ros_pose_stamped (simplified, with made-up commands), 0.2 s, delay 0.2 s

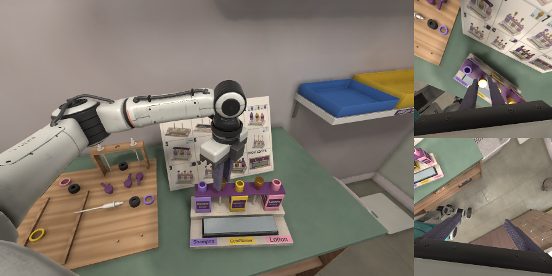R 297 -412 387, 0 0 -100, 0 -100 0, 128. L 462 143 161, 0 1 -100, 96 -29 0, 29. Base. Head 26 38. Camera 147 38 577, 71 34 -62, 44 -90 0
right_pose: {position: {x: 0.2970, y: -0.4120, z: 0.3867}, orientation: {x: -1.000, y: 0.000, z: 0.000, w: 0.001}}
right_gripper: {position: 0.1280}
left_pose: {position: {x: 0.4615, y: 0.1427, z: 0.1606}, orientation: {x: -0.802, y: -0.598, z: -0.002, w: 0.002}}
left_gripper: {position: 0.0287}
base: {forward: 0.0000, left: 0.0000, turn_left: 0.000}
head: {pan: 0.453, tilt: 0.663}

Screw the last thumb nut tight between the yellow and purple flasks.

right_pose: {position: {x: 0.2971, y: -0.4120, z: 0.3867}, orientation: {x: -1.000, y: 0.000, z: 0.000, w: 0.001}}
left_pose: {position: {x: 0.4609, y: 0.1427, z: 0.1604}, orientation: {x: -0.674, y: -0.739, z: 0.000, w: -0.002}}
